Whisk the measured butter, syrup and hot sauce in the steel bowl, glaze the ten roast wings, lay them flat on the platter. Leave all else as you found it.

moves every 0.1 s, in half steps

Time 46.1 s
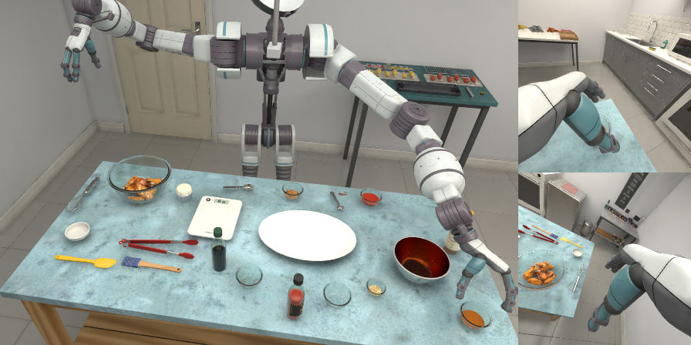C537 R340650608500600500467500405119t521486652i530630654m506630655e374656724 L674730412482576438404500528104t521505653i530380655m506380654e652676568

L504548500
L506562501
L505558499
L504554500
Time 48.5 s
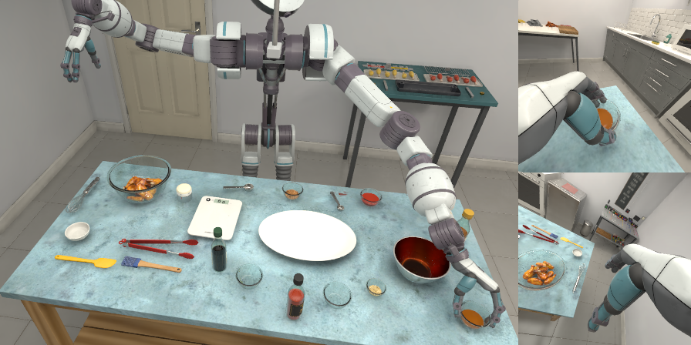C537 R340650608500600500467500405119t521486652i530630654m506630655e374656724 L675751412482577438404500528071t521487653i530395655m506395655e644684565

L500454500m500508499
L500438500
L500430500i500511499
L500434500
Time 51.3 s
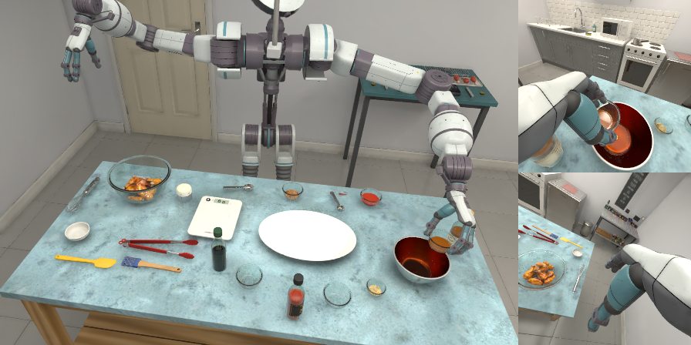C537 R340650608500600500467500405119t521486652i530630654m506630655e374656724 L660726466450581469449501586070t521487653i530398654m505397654e689663617

L488510525520512470500
L490504506522506467500
L492504498521502464500e487490462
L491502495521500464500e484490456
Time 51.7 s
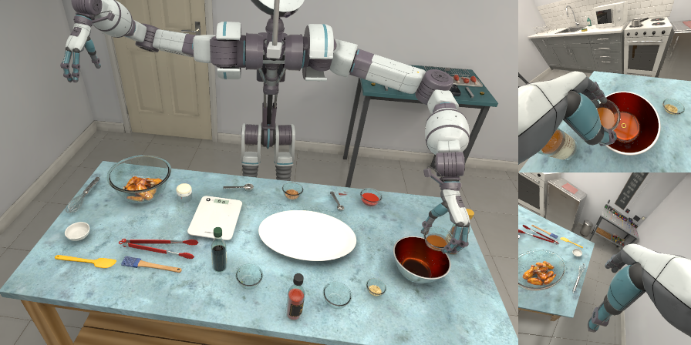C537 R340650608500600500467500405119t521486652i530630654m506630655e374656724 L659728468470594483452500588070t521487653i530398654m505397654e688661613

L491500495520500463500e481492454
L491500495520500463500
L491500495521502461500
L490504494522502462500
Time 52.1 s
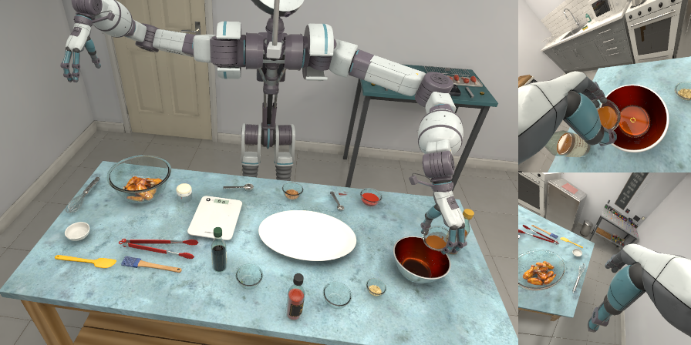C537 R340650608500600500467500405119t521486652i530630654m506630655e374656724 L659729467495600497452500588070t521487653i530398654m505397654e684660604

L486502492521500461500
L487500490520500463500
L486500492520500463500
L486500492520500463500
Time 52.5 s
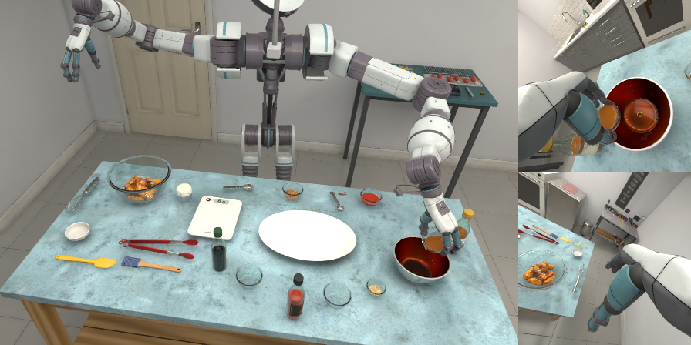C537 R340650608500600500467500405119t521486652i530630654m506630655e374656724 L657729466519598510452500588070t521487653i530398654m505397654e677661593

L485500494521500461500e459494436
L484502491521500461500e454494436
L484502491521502461500e451496437
L483502490520502463500
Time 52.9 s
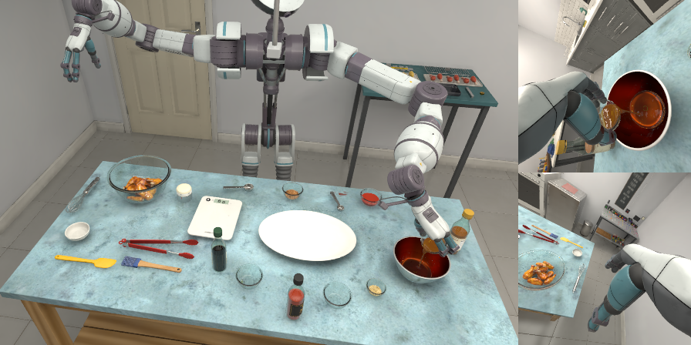C537 R340650608500600500467500405119t521486652i530630654m506630655e374656724 L656729465543587523452500588070t521487653i530398654m505397654e669660581

L483504493521500464500
L483504493521500464500
L483504490521500461500t499481498m501507499
L483506490520500463500
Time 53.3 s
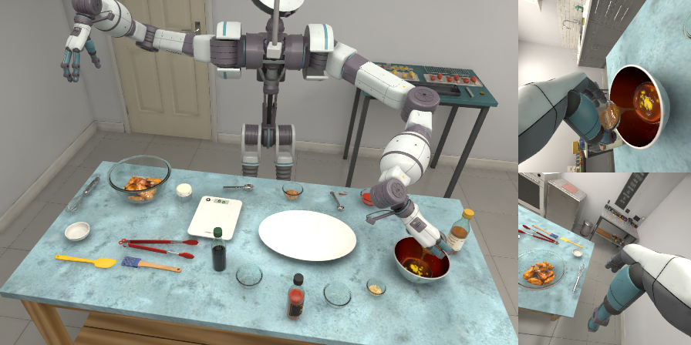C537 R340650608500600500467500405119t521486652i530630654m506630655e374656724 L653729464563569535452500588070t521487653i530398654m506396654e658661570

L484506491519500465500
L488504493516502470500
L490504497512502475500e460500469
L494504499508500486500
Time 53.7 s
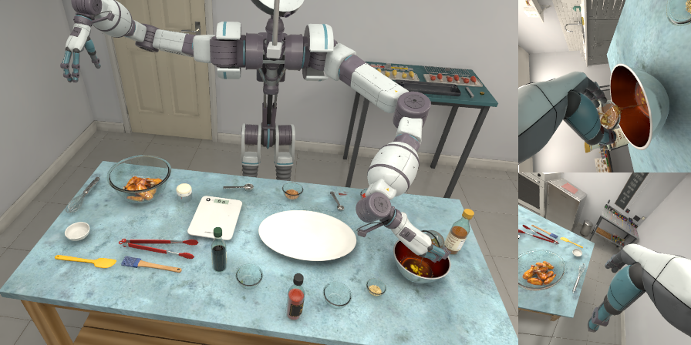C537 R340650608500600500467500405119t521486652i530630654m506630655e374656724 L651729463575552541452500588070t521487653i530398654m506396654e648662561

L498500499503500495500
hold
L502500501
hold
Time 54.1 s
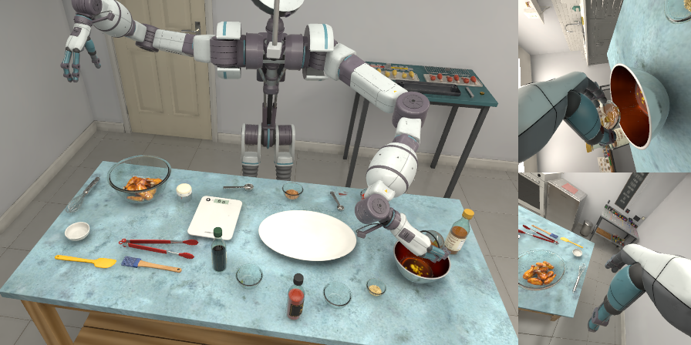C537 R340650608500600500467500405119t521486652i530630654m506630655e374656724 L651729463575551541452500588070t521487653i530398654m506396654e647662560

hold
hold
hold
hold
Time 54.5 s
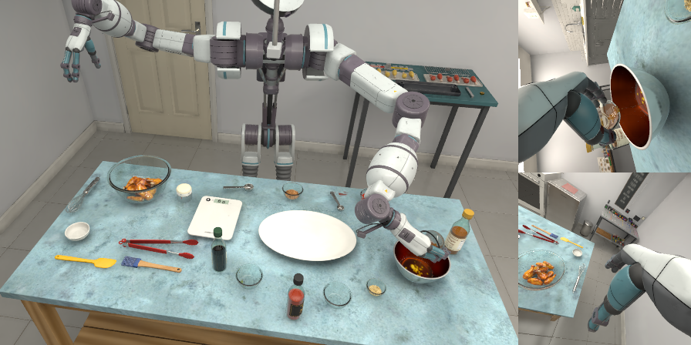C537 R340650608500600500467500405119t521486652i530630654m506630655e374656724 L651729463575551541452500588070t521487653i530398654m506396654e647662560

hold
hold
hold
hold
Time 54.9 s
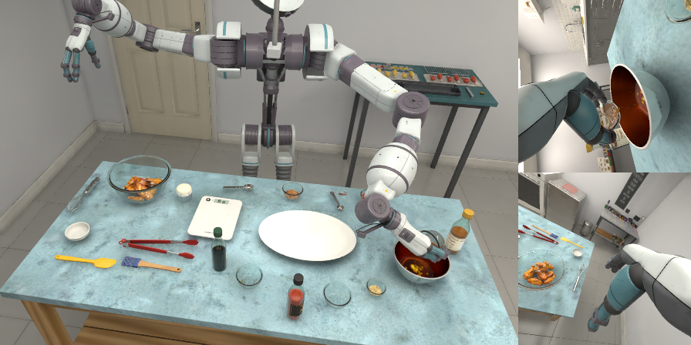C537 R340650608500600500467500405119t521486652i530630654m506630655e374656724 L651729463575551541452500588070t521487653i530398654m506396654e647662560

hold
hold
hold
hold
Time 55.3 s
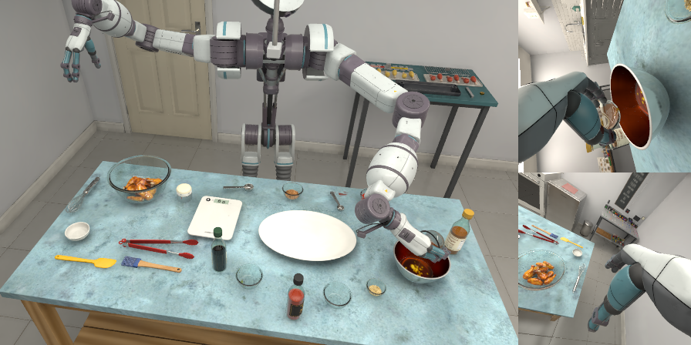C537 R340650608500600500467500405119t521486652i530630654m506630655e374656724 L651729463575551541452500588070t521487653i530398654m506396654e647662560

hold
hold
L507496504491500516500
L514494508482500534500
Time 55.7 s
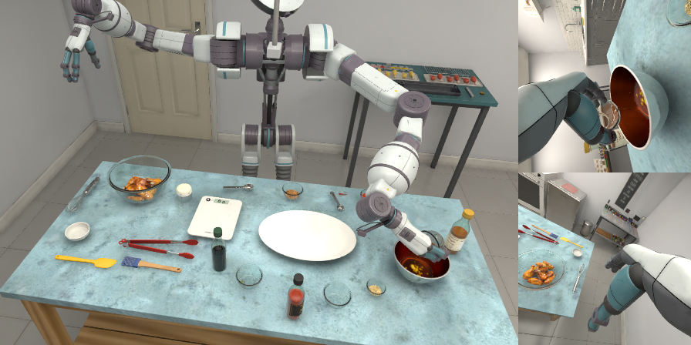C537 R339651608500600500467500405119t521486652i530630654m506630655e374656724 L652729463572557539452500588070t521487653i530398654m506396654e648662561

L522492513474500548500
L523494516472500555500
L526494515470498559500e586492586
L525492512467498560500e583492591
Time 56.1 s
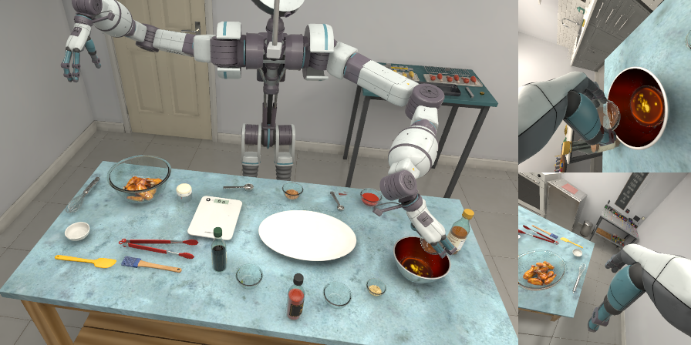C537 R340650608500600500467500405119t521486652i530630654m506630655e374656724 L655729465545586525452500588070t521487653i530398654m506396654e665661576

L522492513467498560500e579496595
L521490515470500559500e570500597
L522486513469500561500e564498596
L521488512467498560500t501481498i498510500m501507499
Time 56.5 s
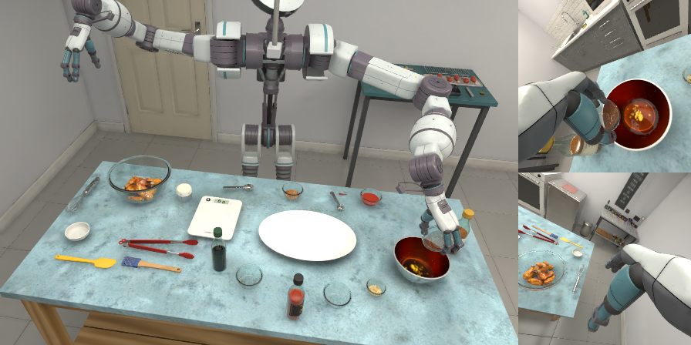C537 R340650608500600500467500405119t521486652i530630654m506630655e374656724 L658728467508600505452500588070t521487653i530398654m506396654e678660594

L519494511467498560500
L517494503468496558500
L524486470469486549500
L529482436472472539500
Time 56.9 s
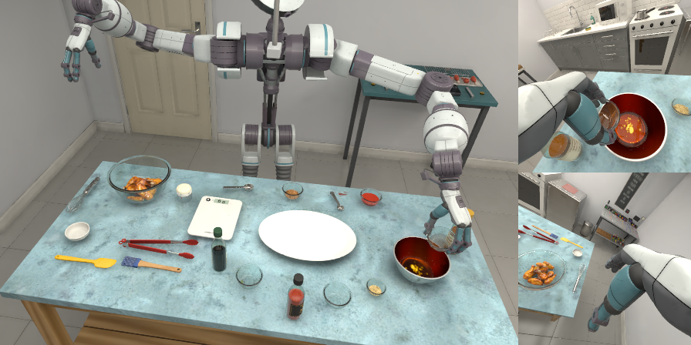C537 R340650609500600500467500405119t521486652i530630654m506630655e374656724 L661726464474595483447501585069t521487653i529398655m506396654e686661608

L529476399478460529500e474516450
L531476381482454522500e458518422
L531488372484450516500e442524405
L534508376483448513500e430534403
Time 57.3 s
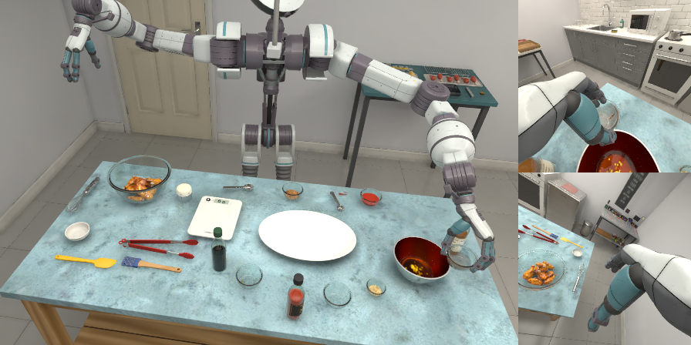C537 R340650608500600500467500405119t521486652i530630654m506630655e374656724 L667722440468587463424499564069t521486653i529397655m506396654e678665595

L531538381481448509500e419544401
L528562389479448508500e407552401
L522576404480454507500
L518570418484462504500
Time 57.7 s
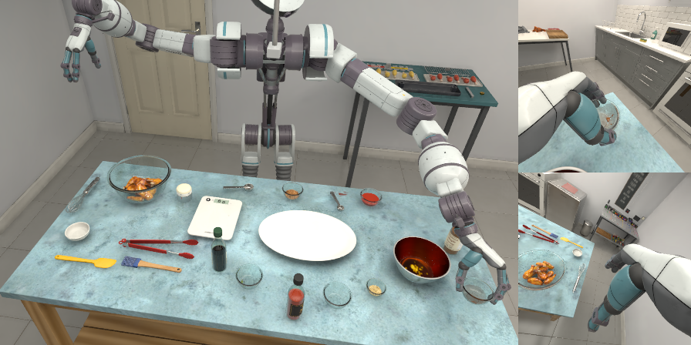C537 R340650608500600500467500405119t521486652i530630654m506630655e374656724 L673733418477579443407499537069t521486653i529397655m506396654e661674576

L511568446487474502500
L504570474494484499500
L503564495
L501552498
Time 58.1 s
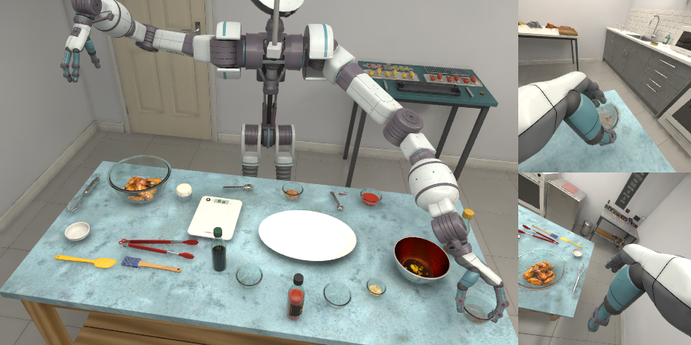C537 R340650608500600500467500405119t521486652i530630654m506630655e374656724 L675746413482577439404500529069t521486653i529397655m506396654e647682566

L502542501
L499534502
L498516499
hold
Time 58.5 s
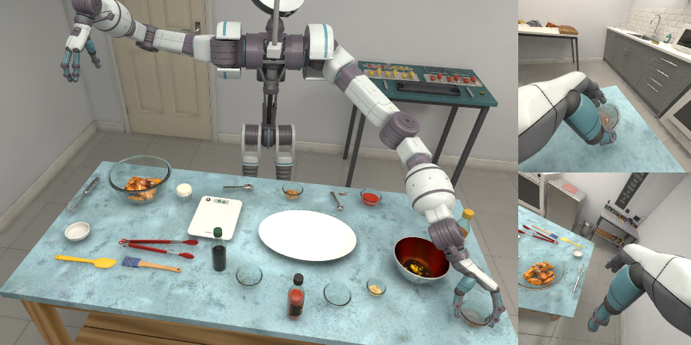C537 R340650608500600500467500405119t521486652i530630654m506630655e374656724 L675752413482577439404500528069t522486653i529397655m506396654e644685565

Lt499482498i500510499
hold
hold
L500502500
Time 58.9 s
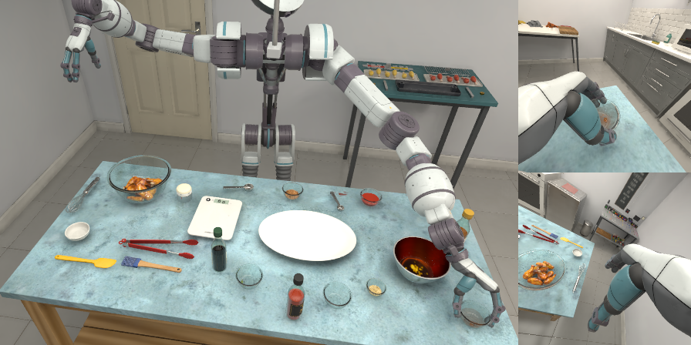C537 R340650608500600500467500405119t521486652i530630654m506630655e374656724 L675752413482577439404500528069t522486653i530398654m506396654e643685565

L500502500
hold
L500502500499500502500t499490499i500505500m500504499
Lt500499500i500501500m500501500
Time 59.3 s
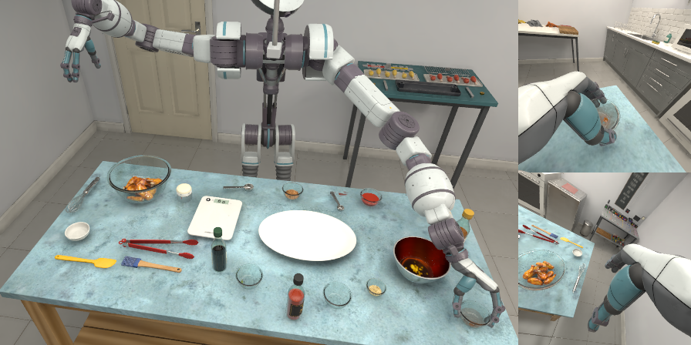C537 R340650608500600500467500405119t521486652i530630654m506630655e374656724 L675752413482577439404500528070t522487653i530398654m506396654e644685565

Lt500501500i500499500m500499500
hold
Lt499500500i500499500m500499500
Lt500501500i500499500m500499500
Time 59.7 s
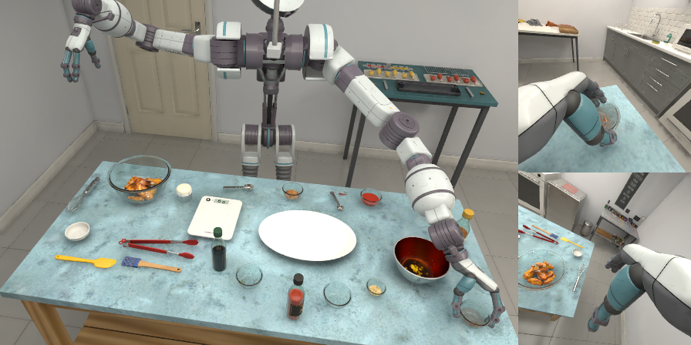C537 R340650608500600500467500405119t521486652i530630654m506630655e374656724 L675752413482577438404500528073t522489653i530396654m506395654e644685565

Lt500504500i500495500m500495500
Lt500509500i500491500m500492500
Lt500510500i500490500m500490500
Lt500511500i500490500m500489500
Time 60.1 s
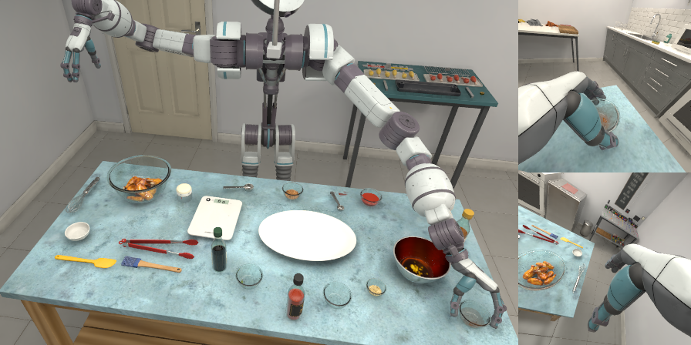C537 R340650608500600500467500405119t521486652i530630654m506630655e374656724 L675752413482577438404500528092t522498653i530386655m506386654e644685565

Lt500508500i500492500m500492500
hold
hold
hold
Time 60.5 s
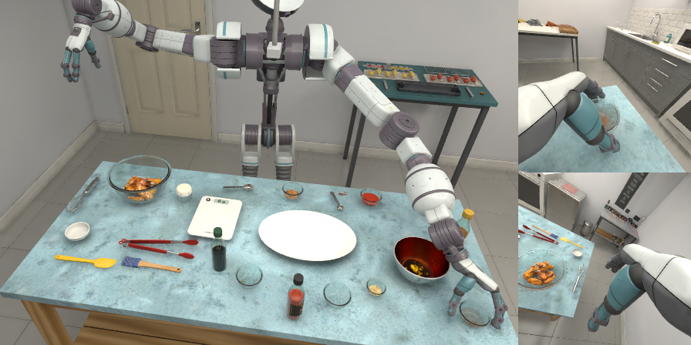C537 R340650608500600500467500405119t521486652i530630654m506630655e374656724 L675752413482577438404500528104t522504653i530380655m506380654e644685565

hold
hold
hold
L500498500
